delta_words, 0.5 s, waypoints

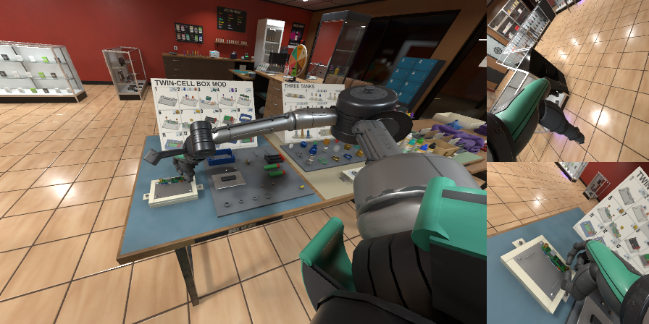R -156 364 396, -4 100 4, -61 -5 79, 4, tips 16 34 105, 22 60 107, 7 44 72, -10 41 65, -21 40 59. L -543 102 -3, 0 100 0, 95 0 -31, 96, tips 15 12 123, 21 -106 124, 4 -106 125, -13 -107 122, -28 -104 102. Base. Head -40 30. Camera 400, 5 59 81, 100 -9 0

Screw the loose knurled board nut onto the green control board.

R right 0 close 4t497509499i502489499m500500499r500500499l500500500 L right 0 B500500500
